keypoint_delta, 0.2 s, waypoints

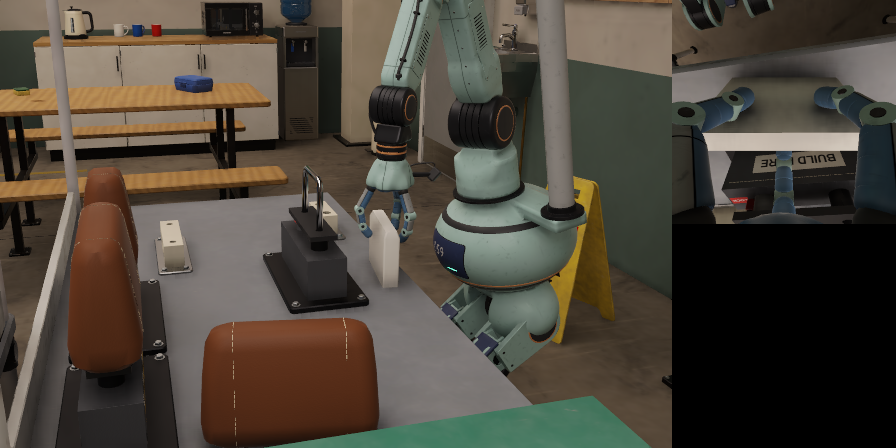R 109 474 1394, -1 100 0, -38 -1 -92, 64, tips 0 -40 147, 35 20 147, -35 20 147. Base. Camera 566, 0 31 95, 100 -1 0

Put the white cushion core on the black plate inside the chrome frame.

R500500500490500478510500522t500512500i490494500m511494500 B499500500
